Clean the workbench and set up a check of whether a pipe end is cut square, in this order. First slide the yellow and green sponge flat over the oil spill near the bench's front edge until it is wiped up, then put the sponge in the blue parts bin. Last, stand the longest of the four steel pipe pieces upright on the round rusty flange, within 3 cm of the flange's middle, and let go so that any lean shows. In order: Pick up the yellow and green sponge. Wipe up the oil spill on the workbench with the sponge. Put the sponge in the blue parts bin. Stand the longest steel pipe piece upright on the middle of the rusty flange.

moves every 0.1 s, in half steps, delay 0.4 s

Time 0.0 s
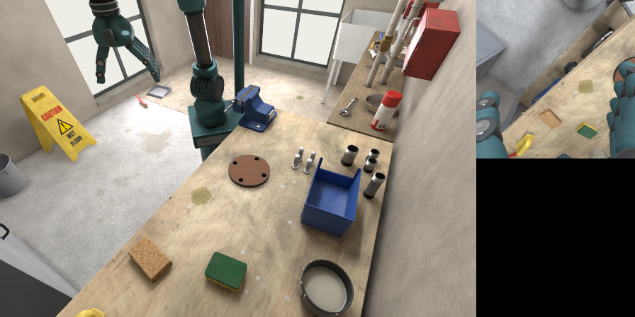C546 R422575405500600500597500525126t500424645i535574647m512574647r488574647l465574647

hold
R506506490500496500500t500503500i500496500m500496500r500496500l500496500
R517516475500490500500t500507500i500493500m500493500r500493500l500493500
R529528454500484500500t500510500i500490500m500490500r500490500l500490500
R540536440499478502500t500510500i500490500m500490500r500490500l500490500
R547544428497474501500t500509499i500489499m500489499r500489499l500489499
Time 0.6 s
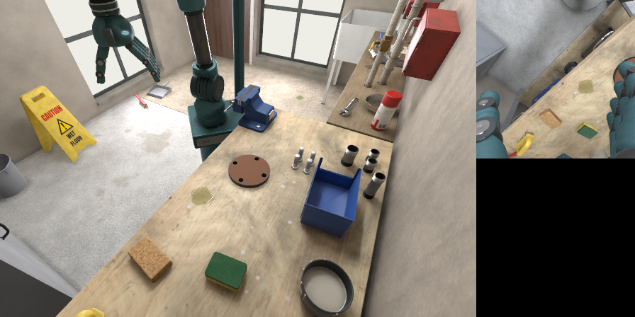C546 R422575405500600500597500525126t500424645i535574647m512574647r488574647l465574647

R550546422497474501500t500508499i500489499m500489499r500489499l500489499
R552548419498474499500t500507500i500491500m500491500r500491500l500491500
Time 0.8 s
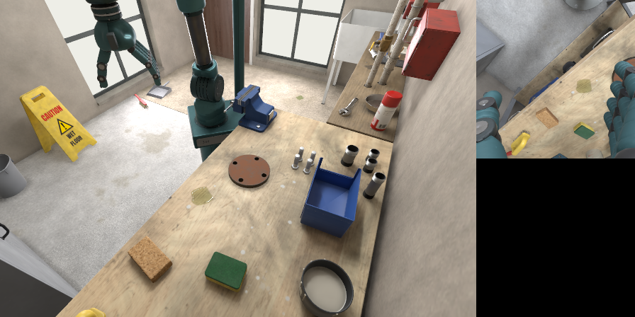C546 R424577401500600500596500529121t500429645i535568647m512568647r488568647l465568647

R553548417498474499500t500506499i500496500m500496500r500496500l500496500
R552550419497474501500t500507499i500497500m500497500r500497500l500497500
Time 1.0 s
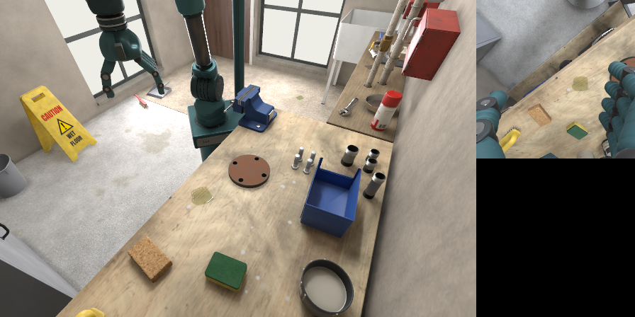C546 R429582394500600500593500537109t500434645i535562647m512562647r488562647l465562647

R551550421497476501500t500499500i500498500m500498500r500498500l500498500
R552548419498476499500t500509501i500494500m500494500r500494500l500494500
